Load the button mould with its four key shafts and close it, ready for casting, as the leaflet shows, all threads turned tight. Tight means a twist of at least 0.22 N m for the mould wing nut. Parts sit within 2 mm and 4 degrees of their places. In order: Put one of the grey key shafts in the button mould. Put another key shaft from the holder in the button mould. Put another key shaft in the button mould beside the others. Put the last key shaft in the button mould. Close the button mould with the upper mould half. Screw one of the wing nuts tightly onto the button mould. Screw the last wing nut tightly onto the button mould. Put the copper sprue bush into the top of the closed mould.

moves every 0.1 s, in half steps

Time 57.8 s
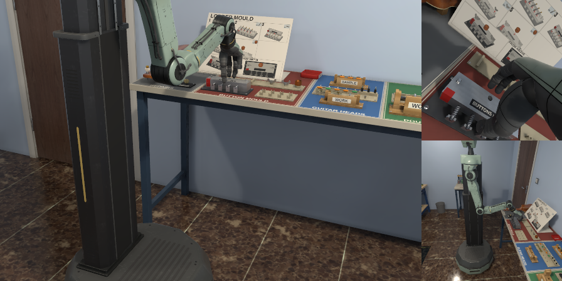C524 R520626714501600499539500592071t519511649i531601650m508601650r487548579e465596618

R500458500
R500464500
R500474500
R500486500
R500494500
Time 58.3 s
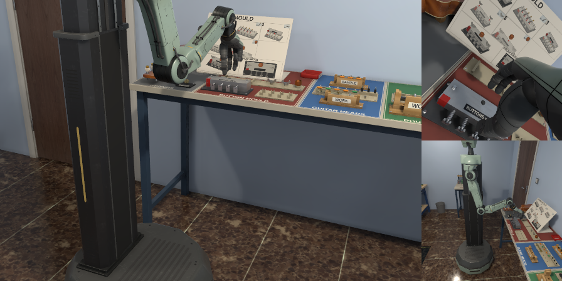C524 R520618714501600499539500592071t519511649i531601650m508601650r487548579e466595621

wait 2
Rt500499500i499501500m500499500
Rt500494501i497507501m499485495
Rt500486501i494515501m498462475
Rt500480500i491520499m499456454
Rt501482498i493512499m501470449
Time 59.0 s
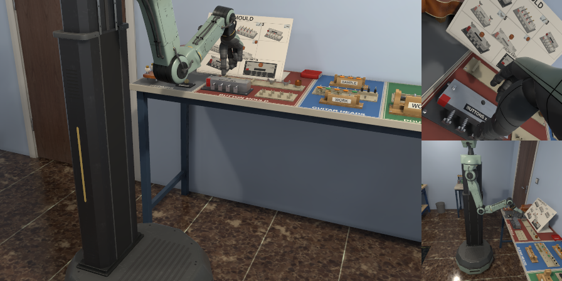C524 R520618714501600499539500592073t519498649i525617651m506564624r487548579e466595621

Ri495508498m501488470
Rt500496499
Rm500500495
hold
R503500500t500506501i500498500
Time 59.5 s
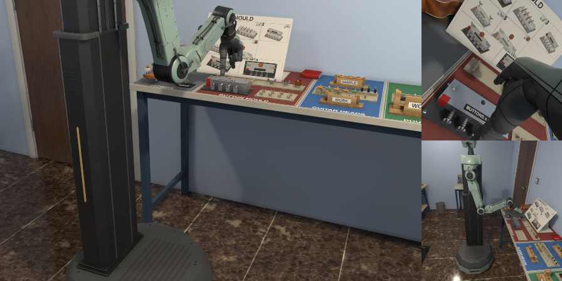C524 R520618714501600499539500592081t520487648i520623649m507552591r487548579e466595621

R517500504t500510501i499494501
R533498510500502500500t500512501i499492501
R552498516500508500500t500511500i500493499
R565500519500516500500t500510500i500497498
R581498522500520500500t500511500
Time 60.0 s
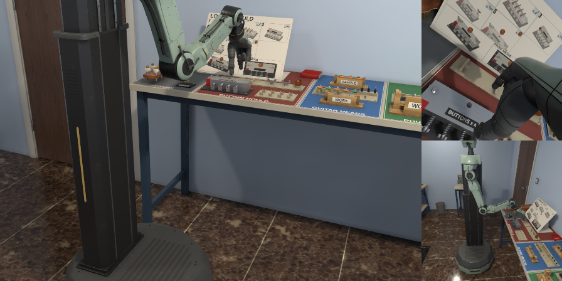C524 R531618717500600499544501590058t520503649i520609651m507553590r487548579e472593626

R589498525500522500500t500511500i500497499
R594498525501524498500t500511500i500494500
R594496525501526498500t500510500i500491500
R593496526501526498500t500510500i500490500
R589498525501524498500t500509500i500489500
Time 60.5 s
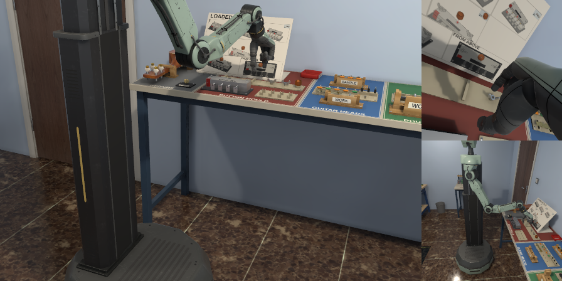C524 R556618724499600499563501577038t520520649i520600650m507553590r487548579e486585637

R577506521501520498500t500508500i500489500
R562516516501518498500t500509500i500489500
R536528510501512498500t500508500i500489500
R516534506501506496500t500502500i501490500
R503532503t500503500i500495500
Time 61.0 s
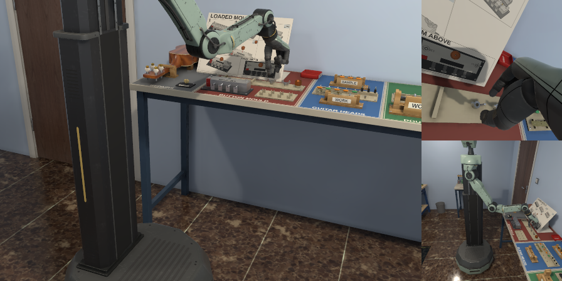C524 R570623728499600499573501568018t520531649i520583650m507552590r487548579e493579643

R497522500501502498500t500501500
R498510499t500508498i500493498m500500498r500500499
Rt500501500i500498500m501500500r500500501
Rt500504499i500495499m500500499r500500499
Rt501507498i501493498m500500497r500500497
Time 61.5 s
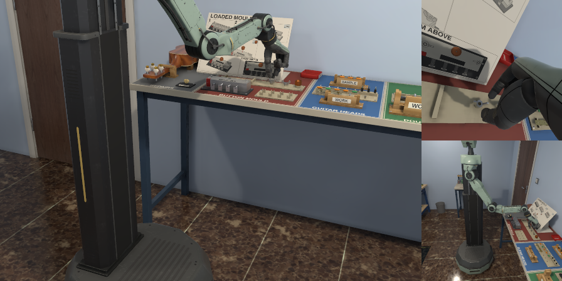C524 R570626728500600500574500567011t520535648i520578650m508552589r487548580e492579643

R499504502t500498500i500501500m500500501r500500501
R496514507500498500500r500500502
R494524513r500500502
R494528510500498500500
R496528505
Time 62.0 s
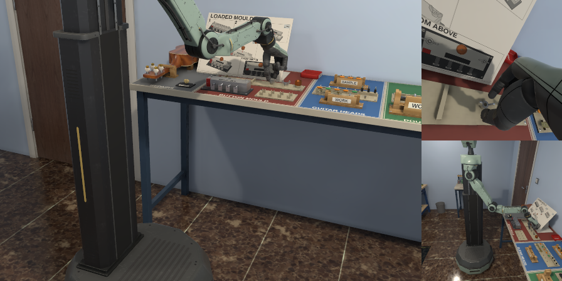C524 R569631730500600500573500568013t520533648i521579650m508552590r487548580e492579643

R499524502
R500516500
hold
R500502500
hold
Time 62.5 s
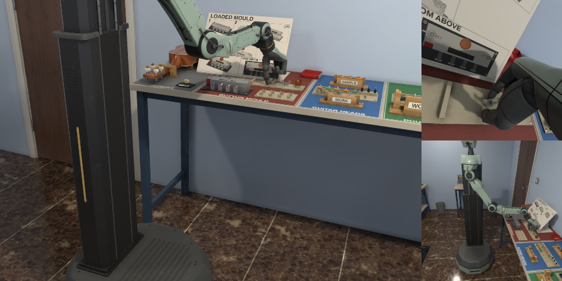C524 R569635731500600500573500568014t519533648i521579650m508552590r487548580e492579643

hold
Rt500502500
Rt500504500i500497500
Rt500504500
Rt500504500i500497500
Rt500503500i500497500
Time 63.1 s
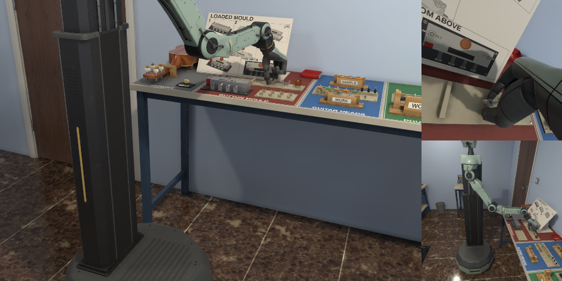C524 R569635731500600500573500568008t520538648i521576650m508552590r487548580e492579643

Rt500503500i500497500
Rt500503500i501497500
Rt500503500i501496500
Rt499503500
Rt500502499i500498499
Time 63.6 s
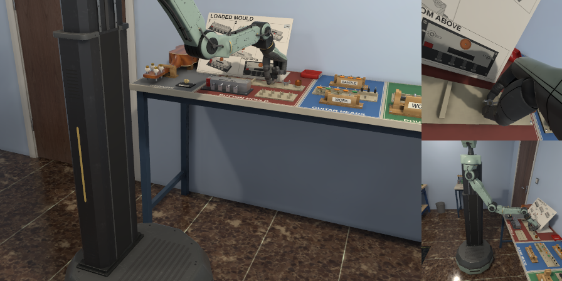C524 R569635731500600500573500568003t519541649i522573650m508552590r487548580e492579643

Rt501509497i501491497m500500497r500500497
Rt502516495i502485495m500499496r500500496
R500496500t502517494i503483494
R500482500m500500496r500500496
R500468500500496500500m500500496
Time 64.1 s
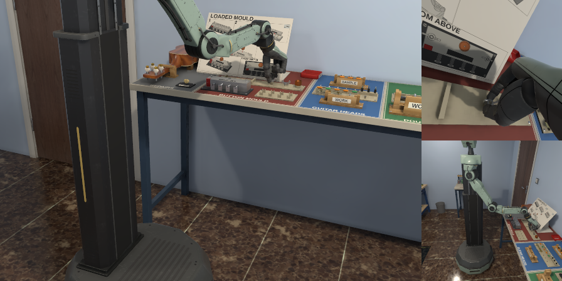C524 R569632731500600500573500569000t520543648i522572650m508552585r487549575e492579643

R500458500500490500500t502516495i502483494m500500496r500500497
R498452499500482500500m500500496r500501497
R494452495500474500500
R488458490500468500500m500500496r500501497
R477470481500464500500
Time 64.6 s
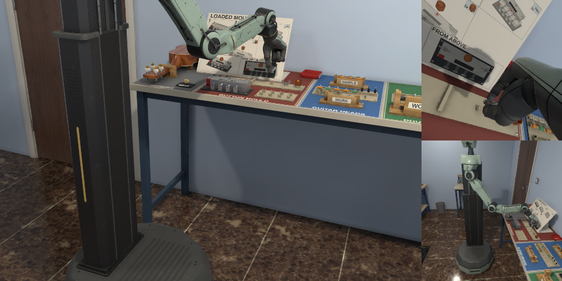C524 R567620729501600500555499583000t519542648i521571649m508552579r487550570e494579642

R467484474499464502500m500501497r500501497
R464496472500464503500
R462500470500464503500
R462502470499466502500m500501499r500501499
R462502470499466502500
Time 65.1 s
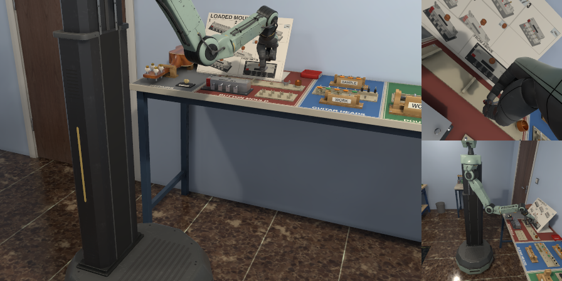C524 R557619721501600500524500597001t519542648i521571649m508554576r487551567e492583636

R462502470499464502500
R462504470499464502500
R462504470500464503500
R461504469500464503500
R462502470499466502500
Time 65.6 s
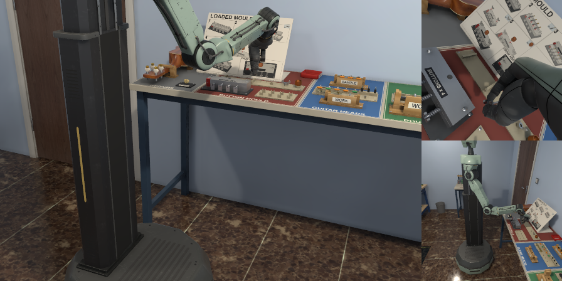C524 R546620713501600501490500600001t519542648i521571649m508554576r487551567e490585631

R462504470499468502500
R465510473499478502500
R470516477499490502500
R482520484
R494518495
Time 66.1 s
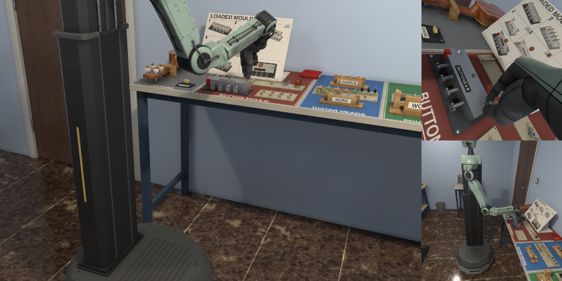C524 R539623707501600500477500597001t519542648i521571649m508554576r487551567e486588627

R500512500
hold
hold
hold
R500498500500504500500
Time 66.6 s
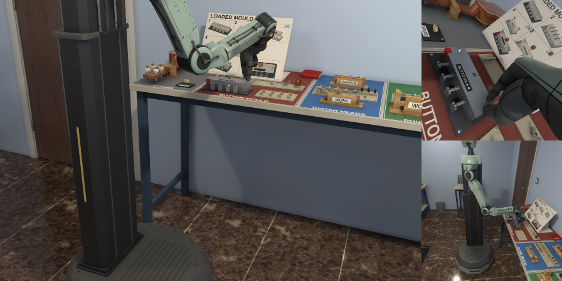C524 R539624708500600500477500597001t519542648i521571649m508554576r487551567e486588627

R502500501500506500500
R499504502
R499506502
R500506500
R500506500
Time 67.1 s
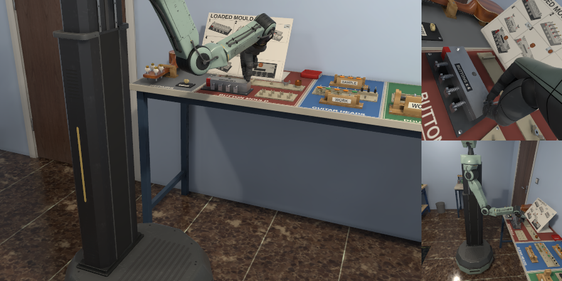C524 R539625708500600500479500598001t519542648i521571649m508554576r487551567e486589627

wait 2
R500500500
hold
Rt502513496i502488496
Rt501505499i501496499
Rt500500499i500501500
Rt500500499
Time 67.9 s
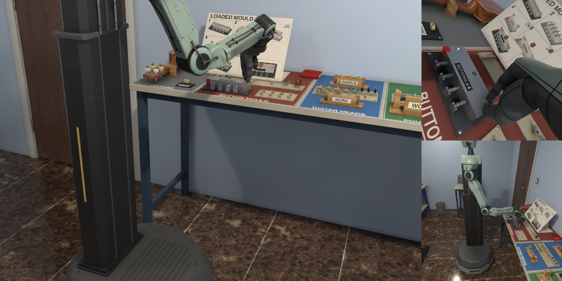C524 R539626708500600500479500598004t519540648i521573650m508554576r487551567e485589627

Rt500500499i500501500
Rt500499500i500501500
Rt500498500i499503500
Rt500492501i498508500m500499503r500499504
Rt500489501i498512500m500497505r500497507
Rt500490501m500499509r500497508
Rm500500505r500499507
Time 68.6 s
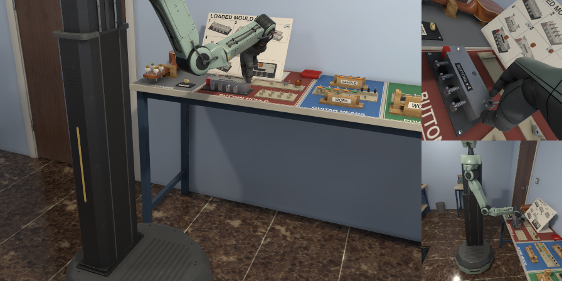C524 R539626708500600500479500598020t519529649i520585650m508552583r487548575e485589627

Ri500501500m499501507r500500505
Rm499500505
Rr500500502
hold
R498498499m500501501
R498496499
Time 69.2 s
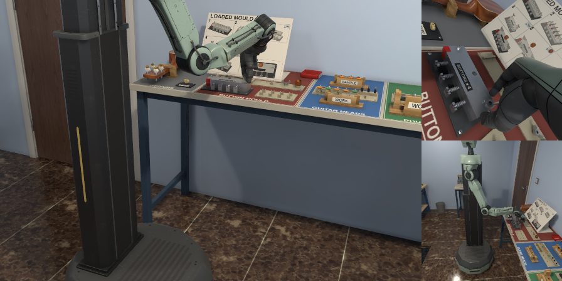C524 R539626708500600500479500598022t519527649i520586650m508552589r487549579e485589627

R500494500
R501492498m500500501
R507488495
R509486492
R506492492
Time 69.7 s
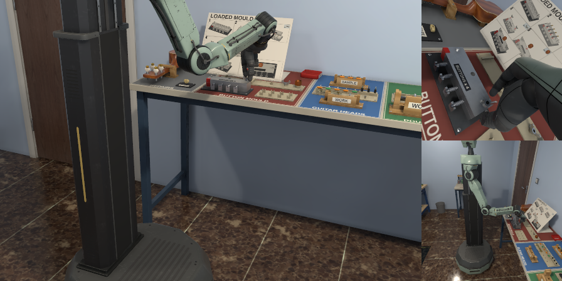C524 R540623707500600500479500598023t519527649i520586650m508552589r487549579e486588627

R503498497
hold
hold
R511502496
R522502493
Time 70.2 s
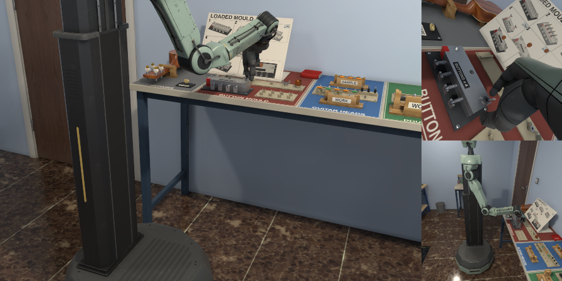C524 R542623706500600500479500598023t519527649i520586650m508552589r487549579e487588627

R527500481
R523500470
R511500459
R492502457i500496500
R474502465i500495500
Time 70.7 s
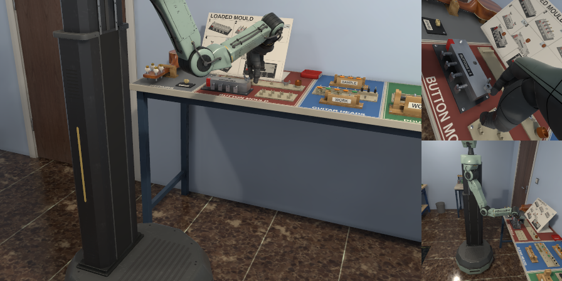C524 R545623697500600500480500598024t519527649i519588650m508552590r487549579e487589623

R459500481i500494500
R456500502
R461502522i500497500
R476502537
R494502545i499502500
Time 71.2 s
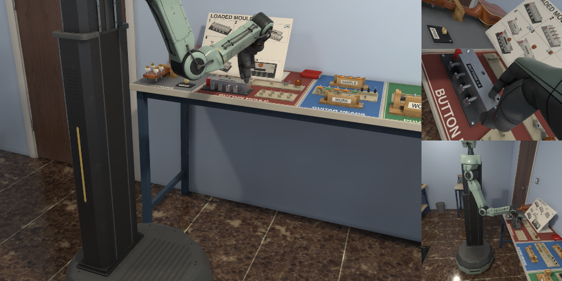C524 R536623701500600500480500598019t519527649i520579650m508552590r487549579e481591622

R516500540i499504500
R534500528i499505500
R543500508i499506500
R545498491i499506500
R533498470
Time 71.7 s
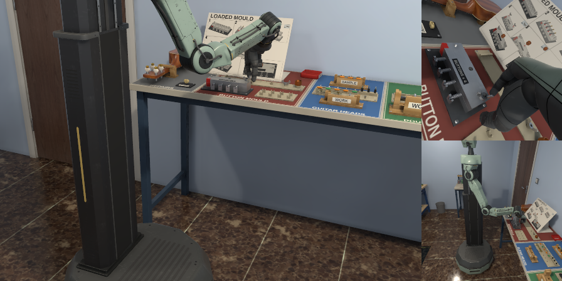C524 R545623704500600500479500598024t519527649i520588650m508552590r487549579e488588627

R518500457i499500500
R495502456
R474502462i500496500
R460500479i500494500
R456500499i500493500
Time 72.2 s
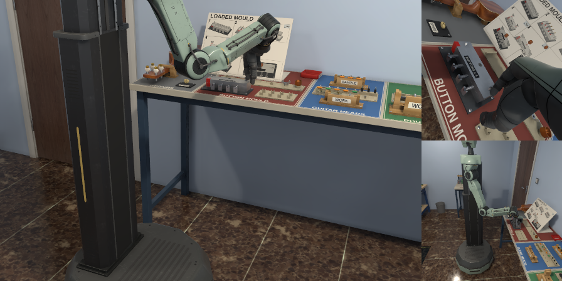C524 R540623696501600500480500598023t519527649i519586650m508552590r487549579e484591621

R459502520i500494500
R472502536
R494502545i499501500
R515502541
R532500530i499504500
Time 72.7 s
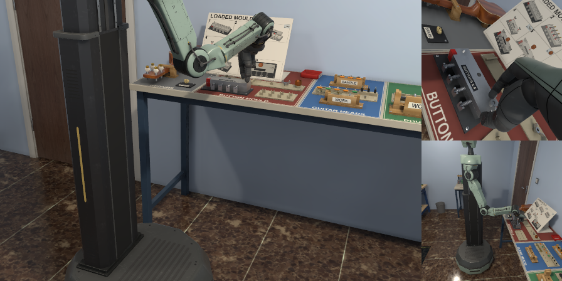C524 R538624705500600500479500598020t519527649i520580650m508552590r487549579e483590625

R542500512i499505500
R543498489i499506500
R537498471
R518500460
R496502455
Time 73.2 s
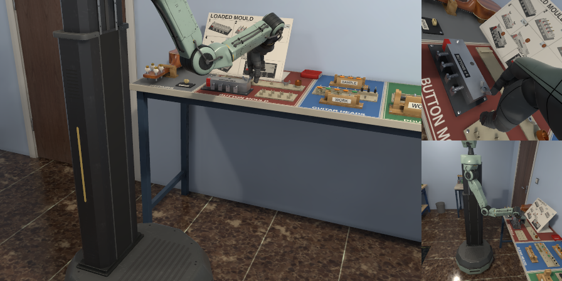C524 R546624700500600500479500598024t519527649i519590650m508552590r487549579e489588625

R477502462i500496500
R461500478i500495500
R454500498i500494499
R457502516i500494499
R473502535
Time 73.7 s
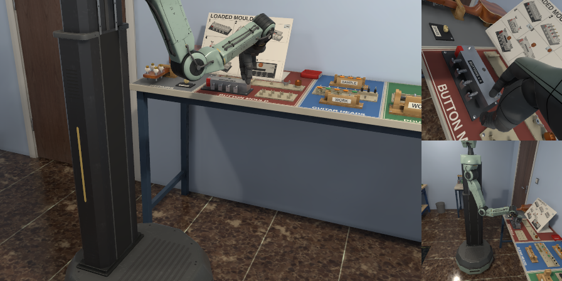C524 R536624698500600500480500598021t519527649i520582649m508552590r487549579e481592621

R491502545
R512500542i499502501
R530500533i499504501
R541500514i499505501
R545500493
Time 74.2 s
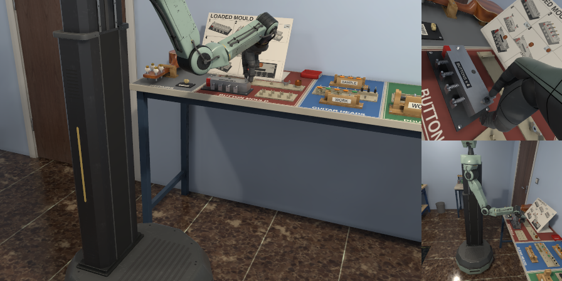C524 R542624706500600500479500598022t519527649i520585650m508552590r487549579e487588627

R536500473i499503500
R519500459
R498500456i499498500
R481500460
R471500475i500494499
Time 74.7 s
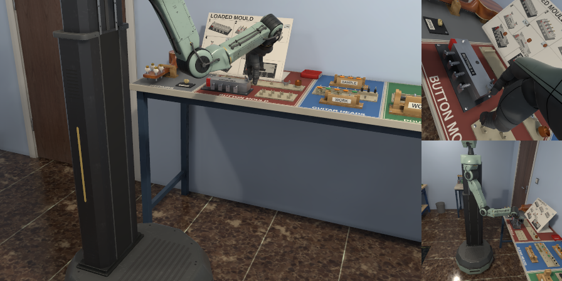C524 R543624696501600500480500598024t519527649i519589651m508552590r487549579e486590622

R469502490i500493499
R480500499
Ri500497500
R499500502
Ri499500500
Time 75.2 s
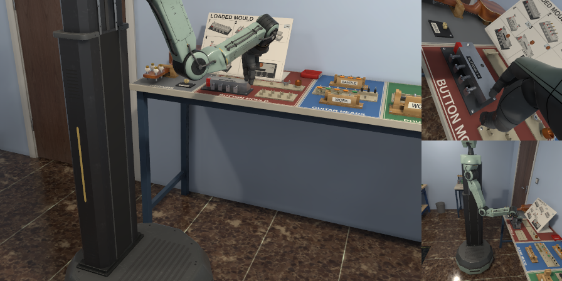C524 R540624696500600500480500598021t519527649i520582650m508552590r487549579e483591621

R496502502i499501500
R484502510
R472502518i499502500
R477502530i499503500
R490502539i499504500
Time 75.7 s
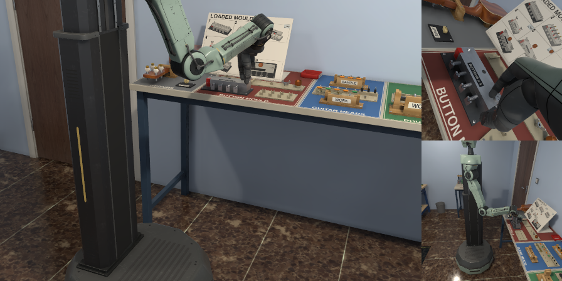C524 R536624700500600500479500598020t519527649i520582649m508552590r487549579e481592622

R509500539
R525500532i498505500
R538500517
R541498501
R535498483i499502501
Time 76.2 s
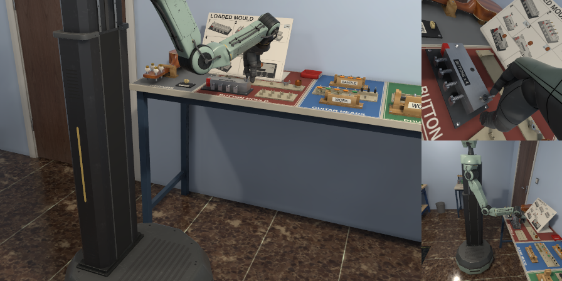C524 R543624705500600500479500598024t519527649i519588650m508552590r487549579e487588627

R525500471
R512502468i500497500
R502502470i500493499
R497502476i501490499
R494502482i501487499
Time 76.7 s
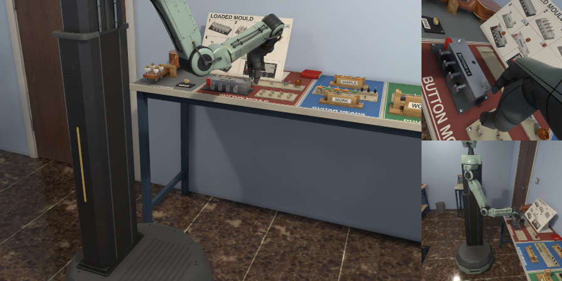C524 R546624699501600501480500598027t519527649i518594651m508552590r487549579e488589624

Ri501485498
Ri502483498
Ri502481498
Ri502480497
Ri503478497
R498500496t500503500i501493499
R502498504t500505500i501496499
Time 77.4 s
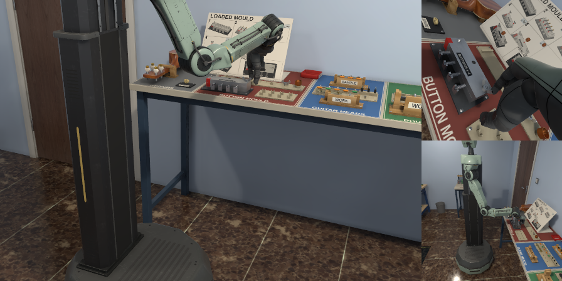C524 R546624700501600500480500598026t519528649i519593651m508552590r487549579e488589624

R505488507
R508474506t500500499i501496500
R516470509500508500500t501505498i501491499m500500498r500500499
R531476519500524500500t501512497i502485498m500500496r500500496
R542486525500534500500t500498501i500499500m500500501r500500501
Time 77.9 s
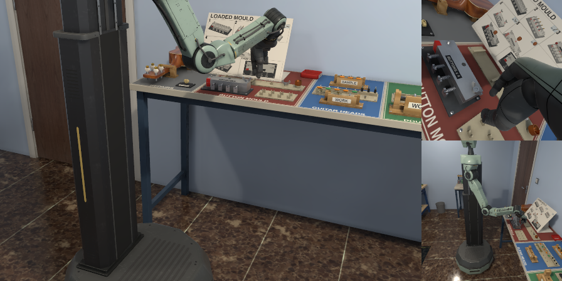C524 R550619703500600500488500599012t520536647i520583649m508552588r487549578e491586627

R546494526500536500500t499497502i499501501m500500502r500500502
R549498526500536500500i499500501
R549500526501536498500t500499500
R546500526501536498500t500503499
R546500526501536498500t500500499i500498500
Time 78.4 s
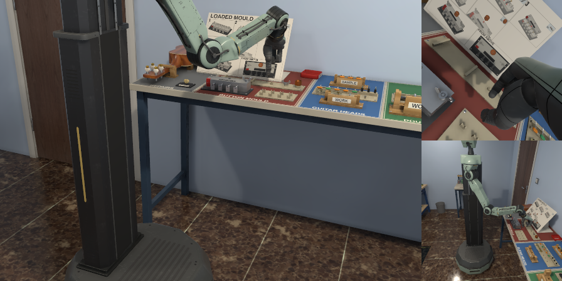C524 R563618710499600500522500598014t519534649i520581650m508552589r487549580e495583631

R548498527501536498500t500499500
R548500527500536497500
R548500527500536497500
R548500527500536500500
R548502527501536498500
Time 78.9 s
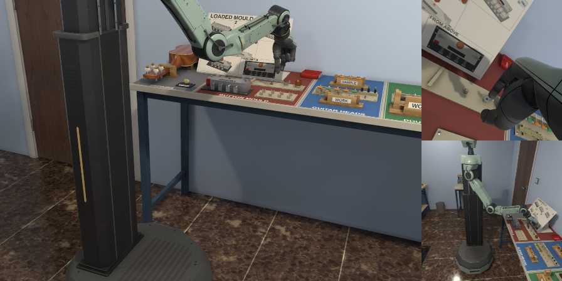C524 R577618717499600500553501584014t519533648i520580650m508552589r487549580e499578637

R546508526500536497500
R536520520500534497500
R522532514501526498500
R510538506501516498500
R503530503
